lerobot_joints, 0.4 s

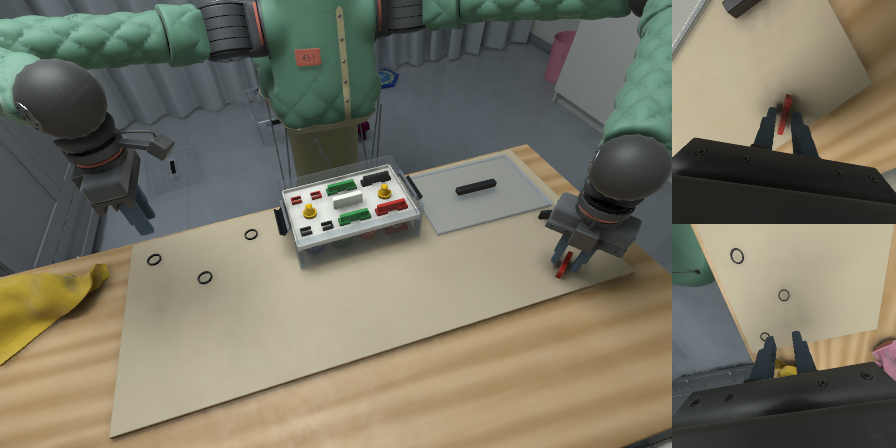R joints 120 66 -108 114 -76 94 -48, 671 -381 182, 0 0 -100, 100 9 0, 24. L joints 106 50 -110 98 99 -80 -5, 816 306 35, 0 0 -100, 77 64 0, 22. Torso joints 445. Camera 1120 -127 587, -66 7 -74, 19 98 -8
{"right_j1.pos": 120.0, "right_j2.pos": 65.7, "right_j3.pos": -107.7, "right_j4.pos": 114.3, "right_j5.pos": -75.5, "right_j6.pos": 93.7, "right_j7.pos": -47.8, "right_grip.pos": 22, "left_j1.pos": 106.0, "left_j2.pos": 49.8, "left_j3.pos": -110.4, "left_j4.pos": 97.9, "left_j5.pos": 98.7, "left_j6.pos": -80.3, "left_j7.pos": -4.6, "left_grip.pos": 20, "t1.pos": 444.8}

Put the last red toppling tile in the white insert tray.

{"right_j1.pos": 120.0, "right_j2.pos": 65.7, "right_j3.pos": -107.7, "right_j4.pos": 114.3, "right_j5.pos": -75.5, "right_j6.pos": 93.7, "right_j7.pos": -47.8, "right_grip.pos": 22, "left_j1.pos": 105.8, "left_j2.pos": 49.8, "left_j3.pos": -110.4, "left_j4.pos": 97.9, "left_j5.pos": 98.6, "left_j6.pos": -80.3, "left_j7.pos": -4.6, "left_grip.pos": 0, "t1.pos": 444.8}
